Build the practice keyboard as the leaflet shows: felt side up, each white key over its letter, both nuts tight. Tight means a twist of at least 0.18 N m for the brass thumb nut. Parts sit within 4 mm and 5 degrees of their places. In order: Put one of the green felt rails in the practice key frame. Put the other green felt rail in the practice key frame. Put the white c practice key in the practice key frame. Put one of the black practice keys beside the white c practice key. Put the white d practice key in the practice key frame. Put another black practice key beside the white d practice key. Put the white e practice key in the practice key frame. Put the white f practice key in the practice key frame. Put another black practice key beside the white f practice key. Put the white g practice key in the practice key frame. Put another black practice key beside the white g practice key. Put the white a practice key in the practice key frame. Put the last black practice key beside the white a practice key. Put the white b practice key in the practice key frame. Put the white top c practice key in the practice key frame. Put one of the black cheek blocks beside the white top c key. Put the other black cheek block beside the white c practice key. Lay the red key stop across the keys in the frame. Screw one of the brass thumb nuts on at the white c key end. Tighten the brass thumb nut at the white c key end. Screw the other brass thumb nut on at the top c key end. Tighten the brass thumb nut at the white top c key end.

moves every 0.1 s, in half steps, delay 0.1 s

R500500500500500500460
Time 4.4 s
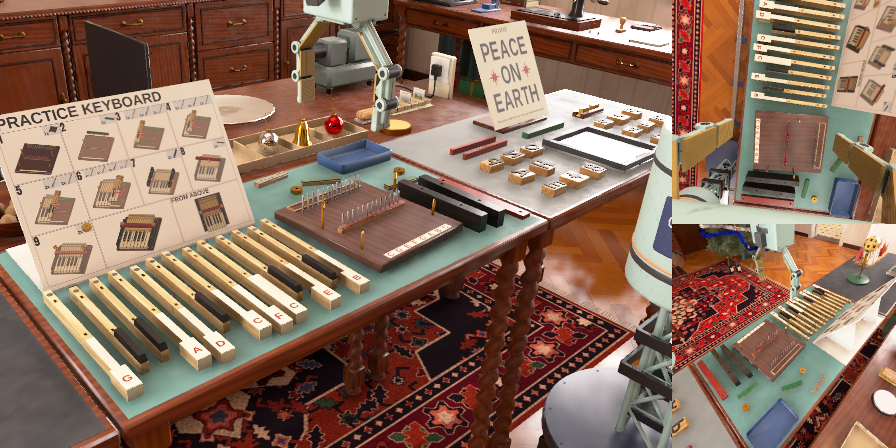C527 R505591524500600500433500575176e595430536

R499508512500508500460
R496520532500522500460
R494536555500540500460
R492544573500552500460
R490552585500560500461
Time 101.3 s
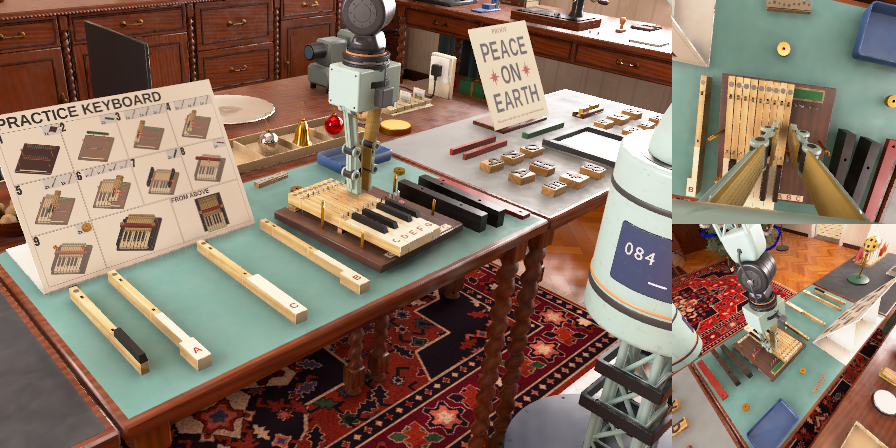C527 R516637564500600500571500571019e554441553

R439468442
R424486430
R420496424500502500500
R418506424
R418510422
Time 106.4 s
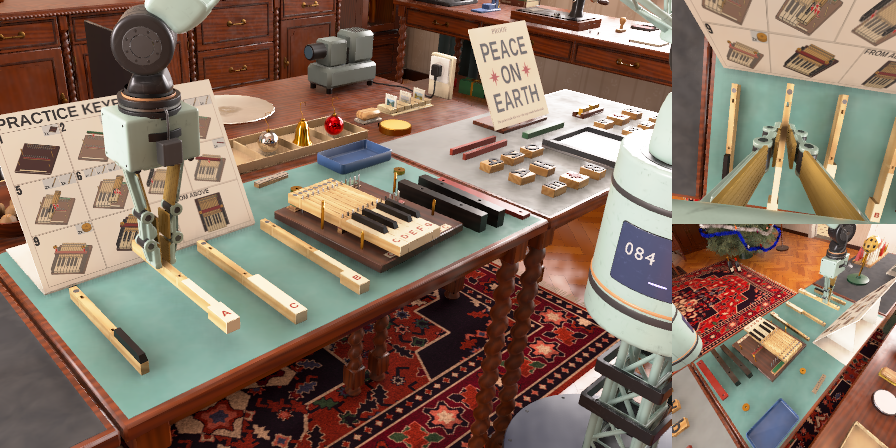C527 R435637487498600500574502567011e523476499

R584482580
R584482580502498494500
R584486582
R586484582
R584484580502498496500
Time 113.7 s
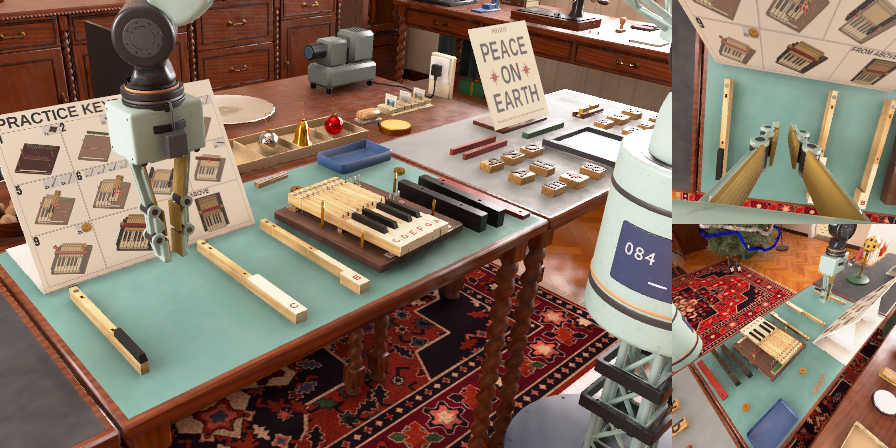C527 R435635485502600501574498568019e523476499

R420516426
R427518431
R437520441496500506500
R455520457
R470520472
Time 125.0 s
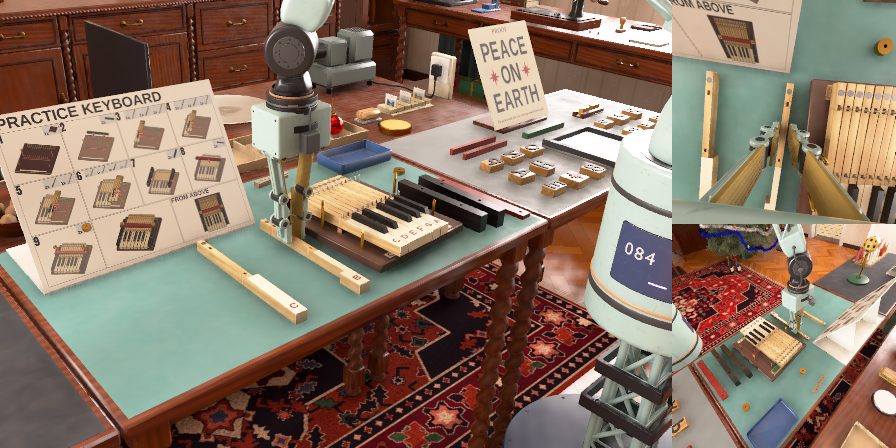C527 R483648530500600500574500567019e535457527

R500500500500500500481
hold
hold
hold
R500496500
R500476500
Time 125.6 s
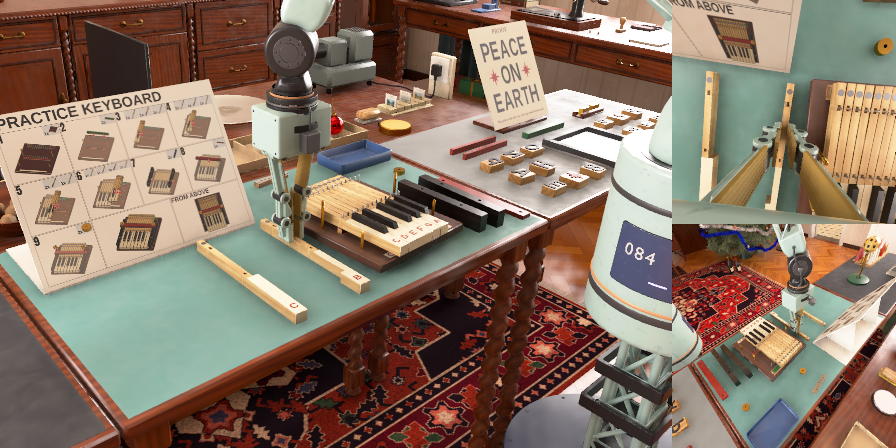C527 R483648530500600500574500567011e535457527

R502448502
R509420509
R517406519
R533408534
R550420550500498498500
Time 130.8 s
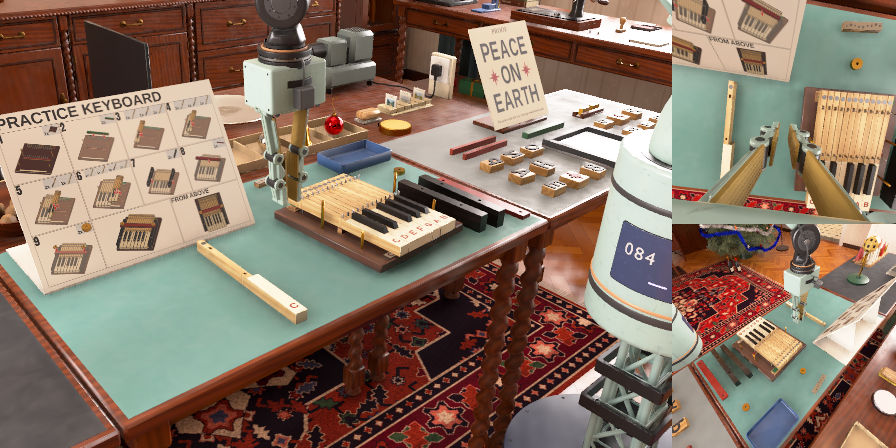C527 R479629528502600501574498567019e544447525

R416516418498504504500
R424530426
R435544437496502504500
R455552457
R476548478
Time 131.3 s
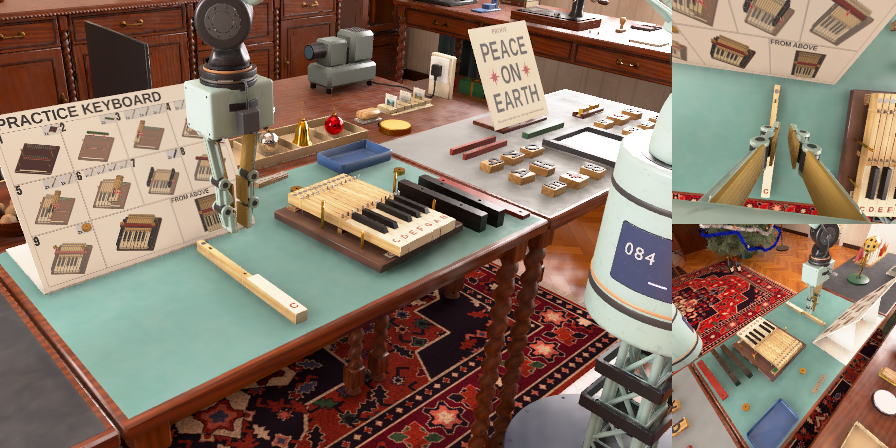C527 R459634509502600501576498565019e533459512

R491534493
R498520500
R500508502
hold
hold
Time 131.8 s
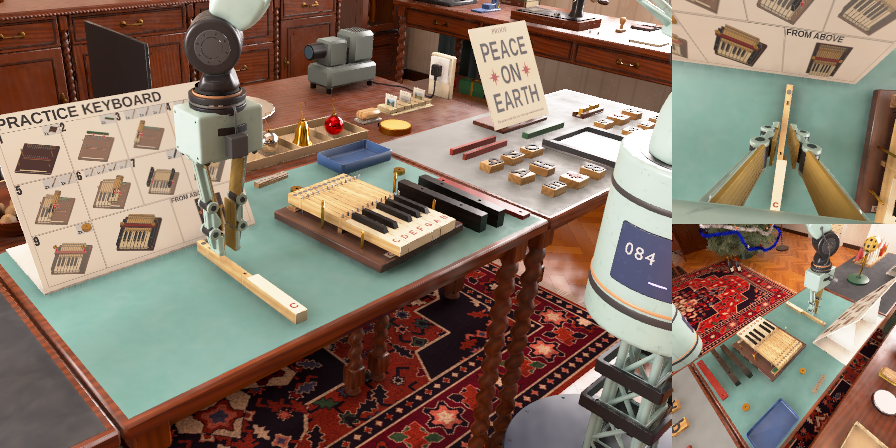C527 R456642505500600500576500565019e529465511

hold
hold
R498510500
R498520500
R500528500500498500500
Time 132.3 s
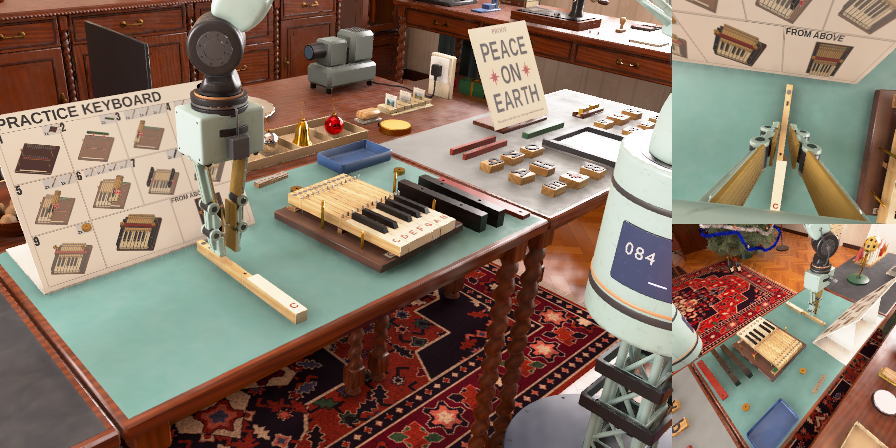C527 R456643506500600500576500565019e529465511

R502524500
R500520500500500500500
R498514500
hold
hold
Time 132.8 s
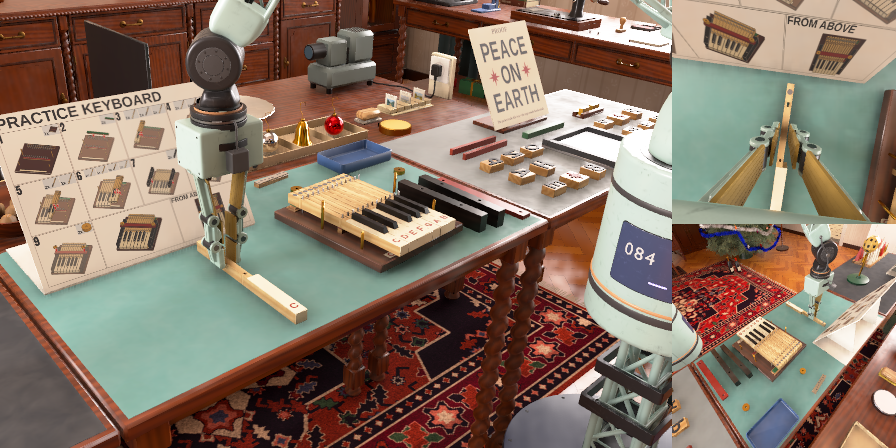C527 R456649506500600500575500566019e526469511

hold
R500500500500500500481
hold
hold
hold
hold
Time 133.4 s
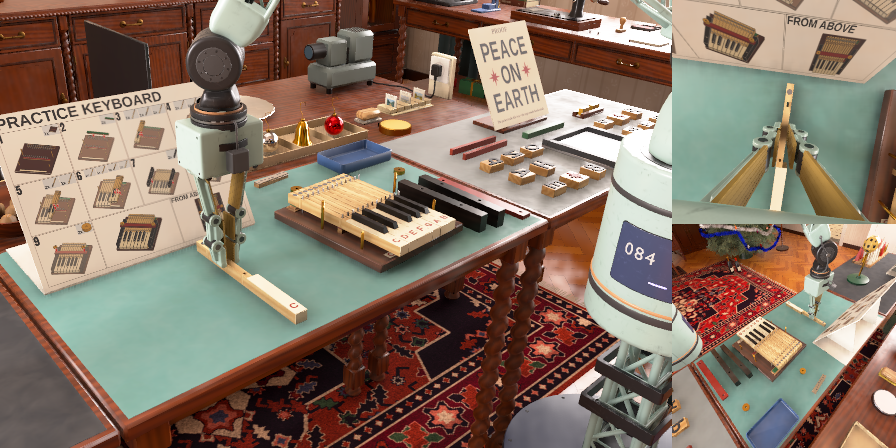C527 R456648506500600500575500566012e526469511

hold
R502488502
R504464504
R513438513
R528422526
R548426545500498498500
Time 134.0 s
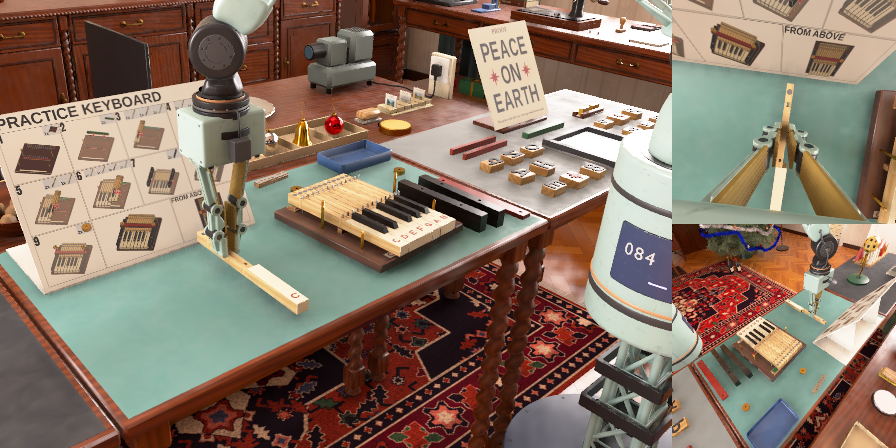C527 R457642507499600500575501566011e530464512

R563438561
R572460573500498496500
R578476576500498496500
R580486578502498496500
R580490580502498496500
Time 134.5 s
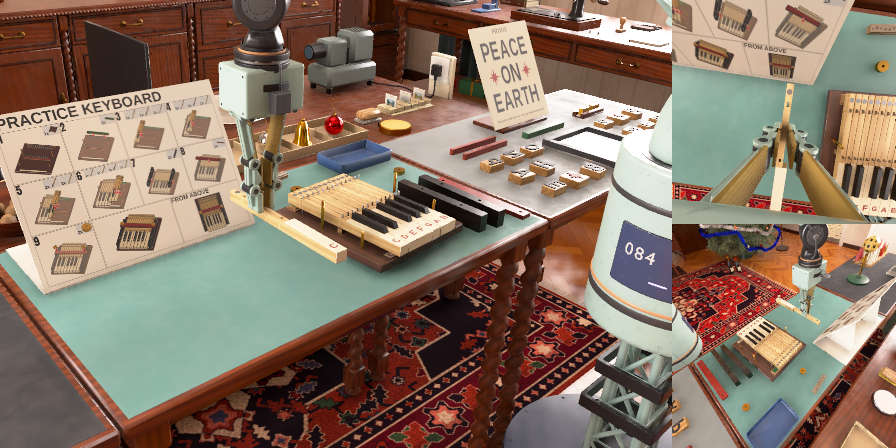C527 R473628522498600499574502567011e543448522

R582492580502498496500
R582492580502498496500
R582492580502498496500
R580492580504496496500
R582492580
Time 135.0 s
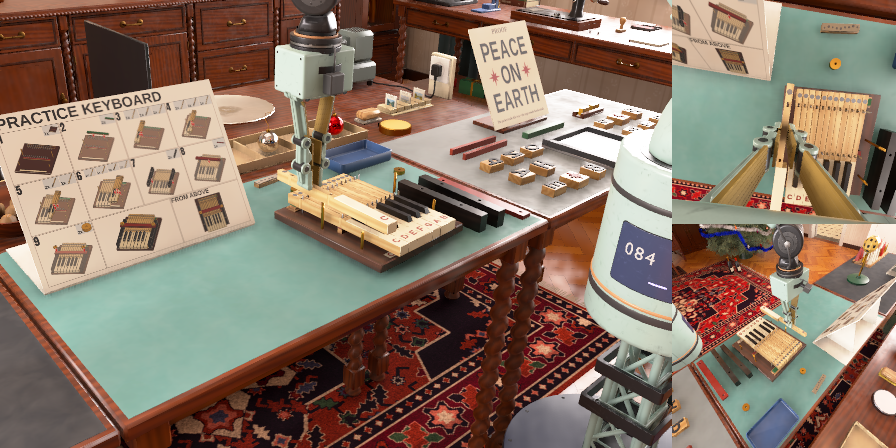C527 R493625542498600499573502568011e553438536

R582492580502498496500
R582496580502498496500
R580500580
R576506574504498496500
R567518567
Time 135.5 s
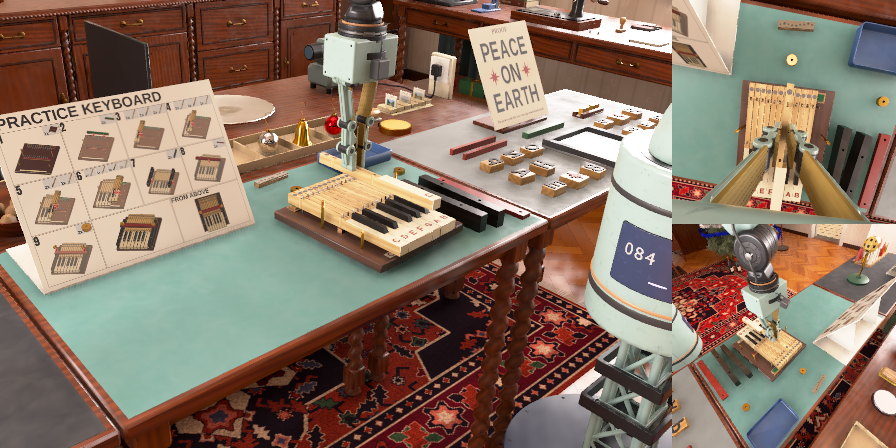C527 R514624563498600499571502570011e564432550

R552526550
R530532530
R513528513502498496500
R502520504
hold
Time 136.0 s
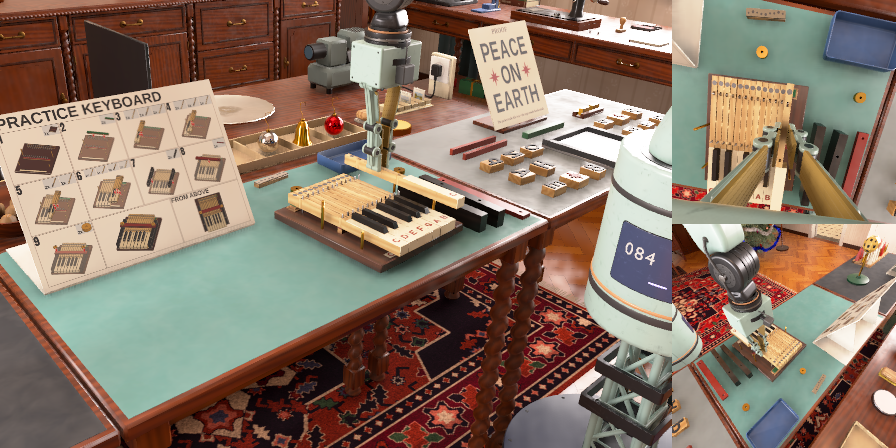C527 R526630574500600499571501571011e564434559

R500502500
hold
hold
hold
R500504500
R500510500
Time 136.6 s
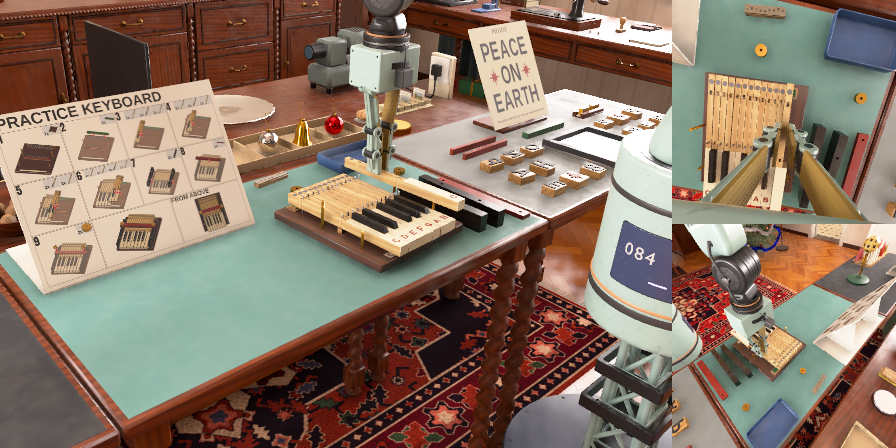C527 R526631574500600500570500571011e563435559

R500516500
R500518500
R500522500
R500524500
R500520500
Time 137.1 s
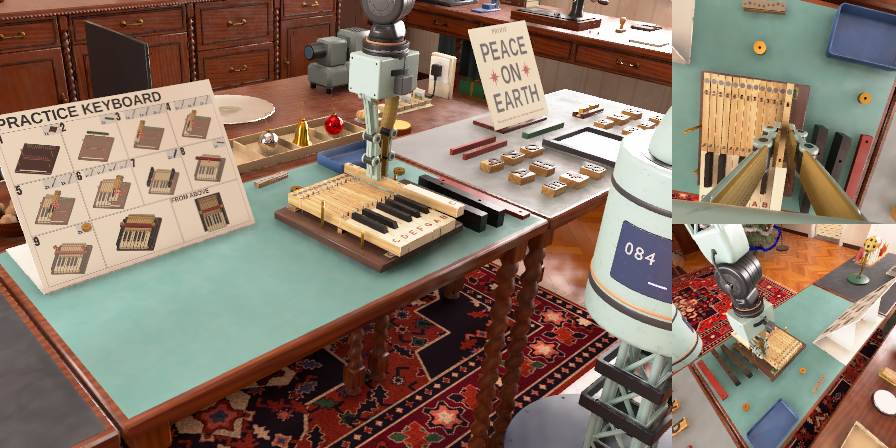C527 R526635574500600500570500571011e560438561

R502514500
hold
R500502500
hold
hold
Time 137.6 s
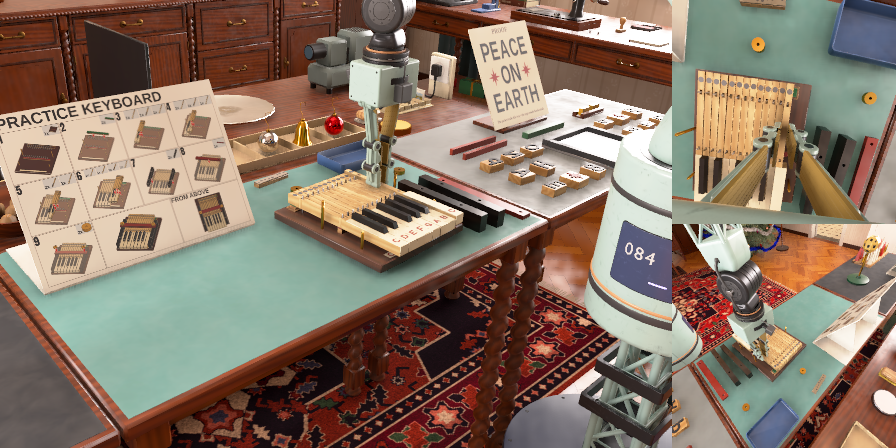C527 R526638574500600500570500571011e558441562

R500500500500500500510
R500500500500500500507
hold
hold
R500488500
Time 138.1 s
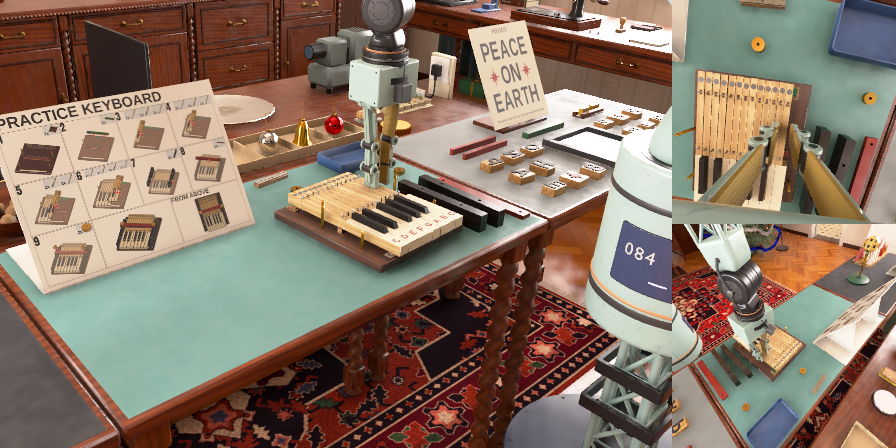C527 R526638574500600500570500571020e558441562

R500470500
R500454500
R500450500
R500460500
hold
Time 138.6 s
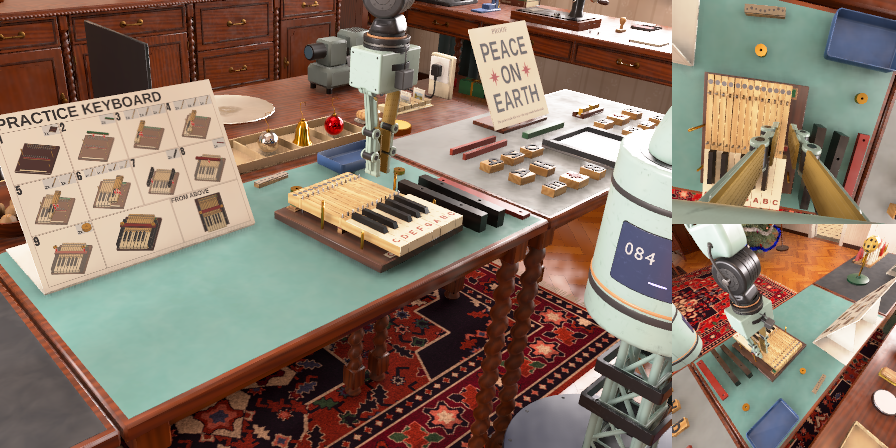C527 R526630574500600500570500571019e564435559

hold
hold
R500500500
B499500500
B492500500
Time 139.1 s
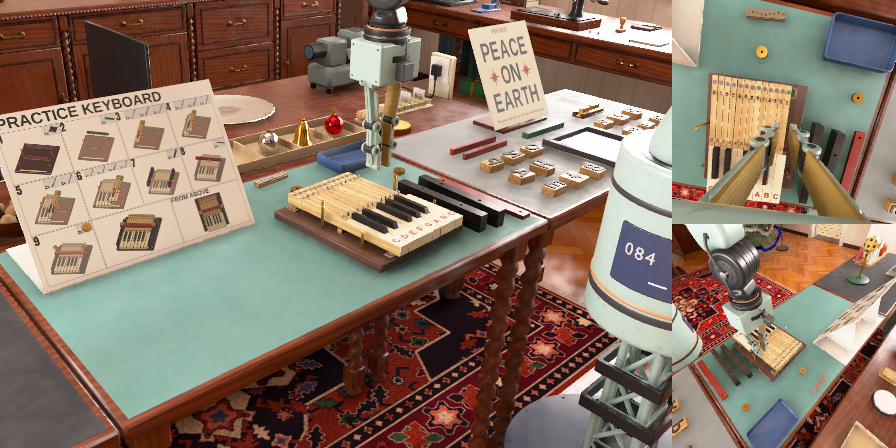C527 R526628574500600500570500571019e565433558

B481500500
B467500500
B455500500
B446501500
B441501500
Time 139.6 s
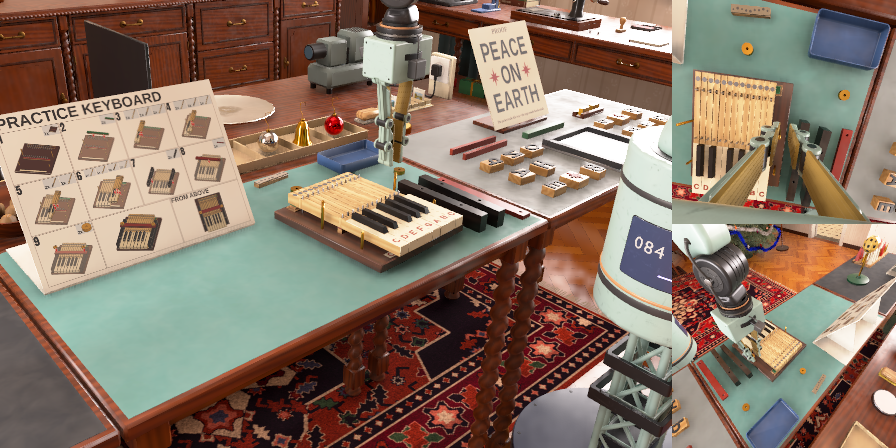C527 R534628582501600500570499571019e574433566

B439500500
B440500500
B444500500
B452500500
B464500500
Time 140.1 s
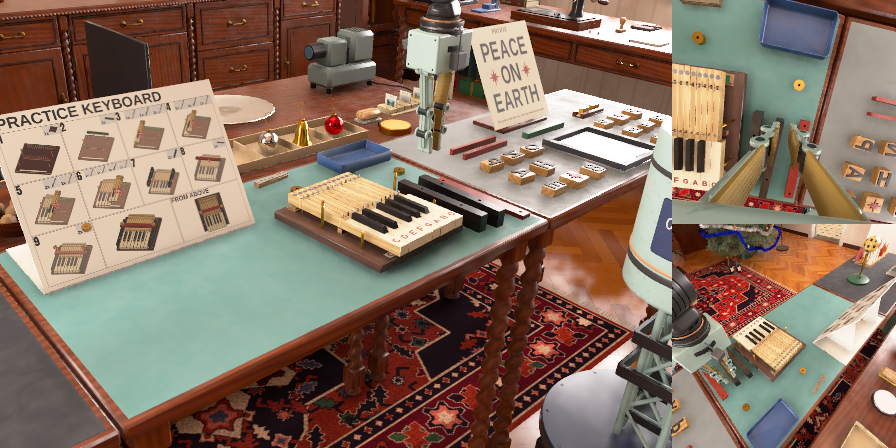C527 R558628602500600500570500571019e597433587

B477500500
hold
hold
hold
hold
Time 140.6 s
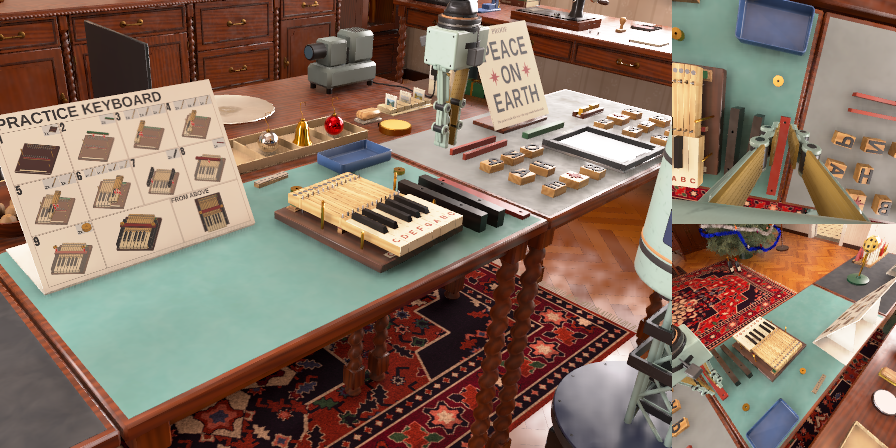C527 R566628609500600499570501571019e605433594

hold
hold
R492504481500500500511
R485508459
R475512438500502500500
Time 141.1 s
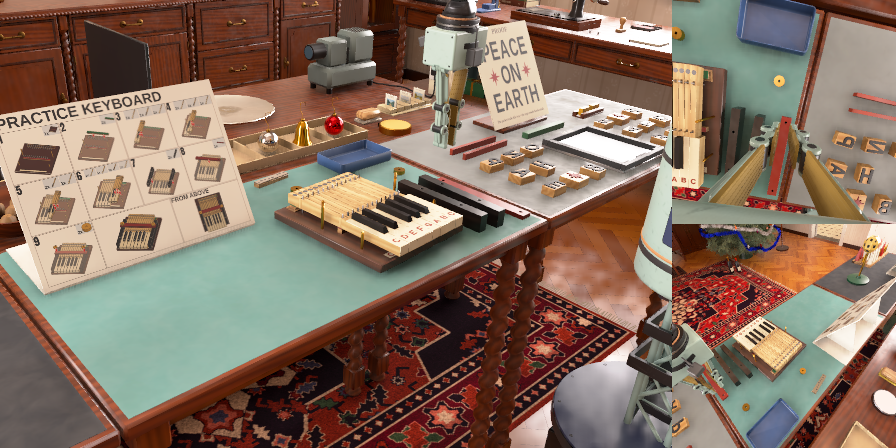C527 R565628608500600500570500571019e605433593

R470514426
R467516414500504500500
R467518412
R470520420498502502500
R475522434
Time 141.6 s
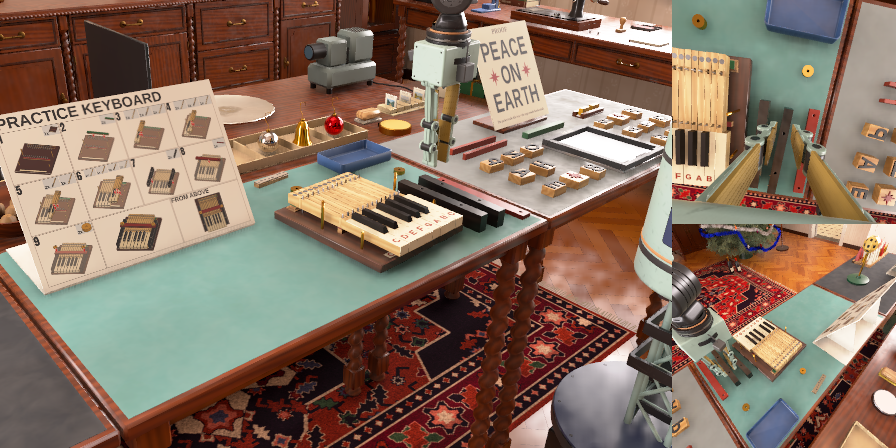C527 R557632589501600501572498570030e597436579

R482522453496502502500
R490518473
R495514488
R498508496
R500504500
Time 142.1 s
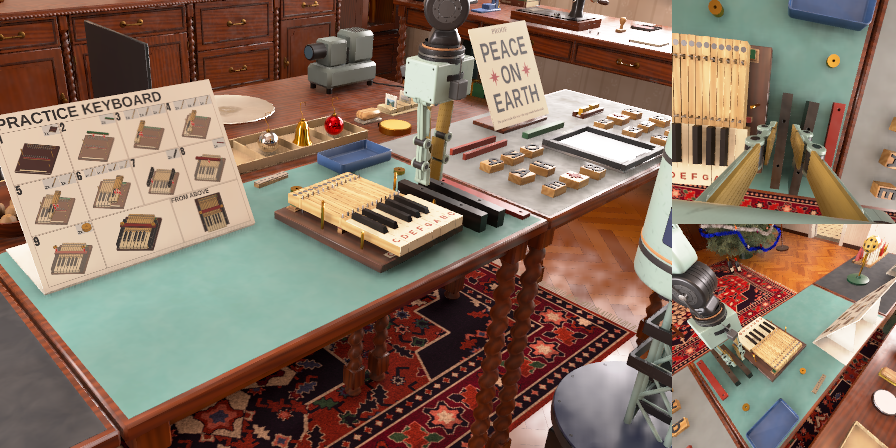C527 R553637578500600501573499569030e591440572

hold
hold
R500500500500500500500
hold
hold
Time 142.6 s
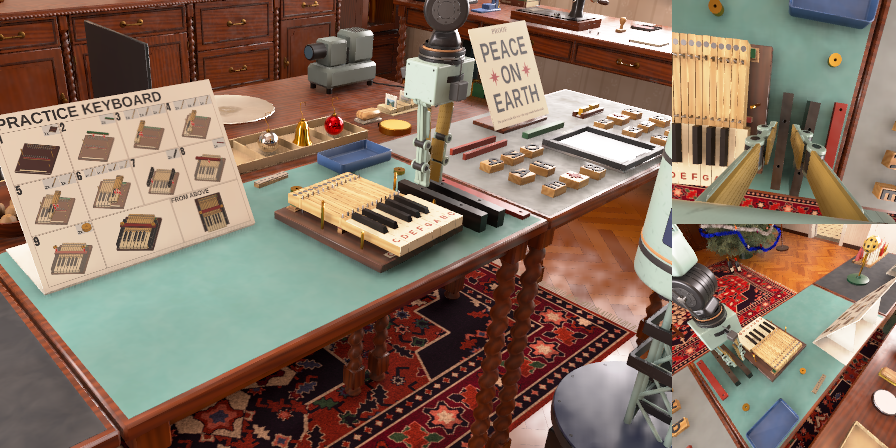C527 R553637578500600500573500569030e591441572

hold
hold
R498500500
R498500498
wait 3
R498510500
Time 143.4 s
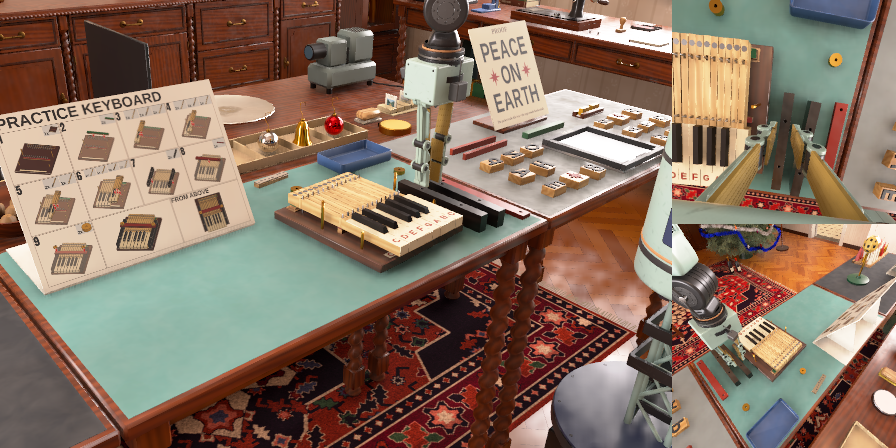C527 R553637578500600500573500569030e590441572

R498518502
R498526502
R500524500
R500520498
R500514500
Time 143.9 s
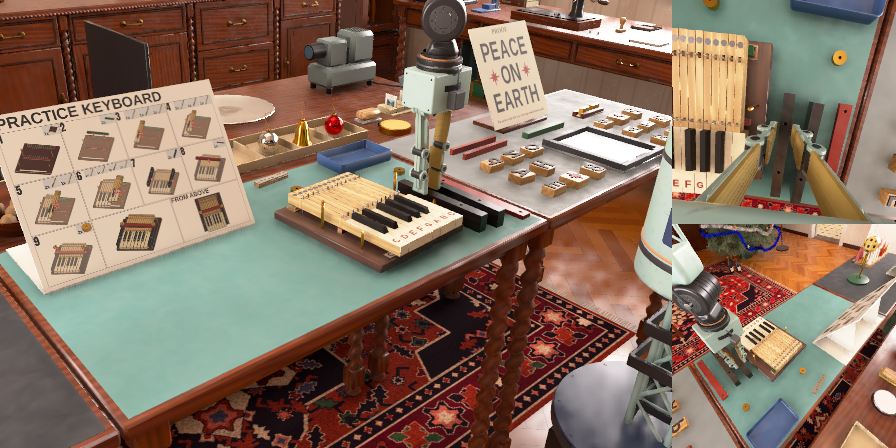C527 R553642578500600500573500569030e587444573

hold
hold
hold
R500500500500500500470
hold
hold
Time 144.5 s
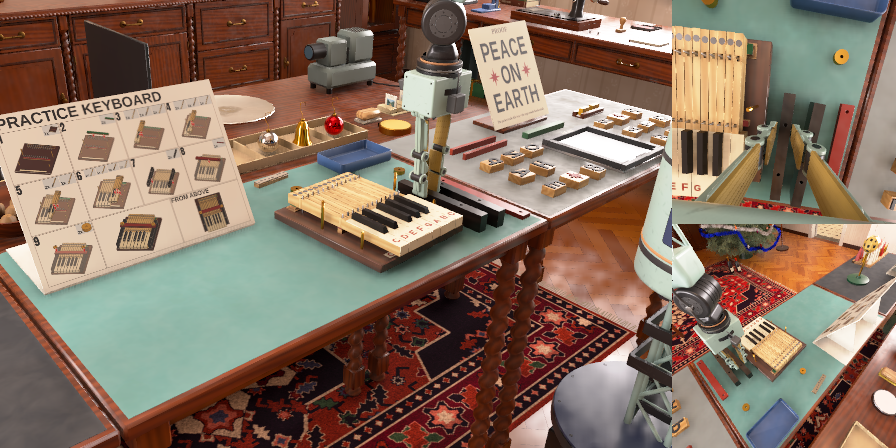C527 R553644578500600500573500569030e586446573

hold
hold
hold
R500498500
R500480500
R498458498
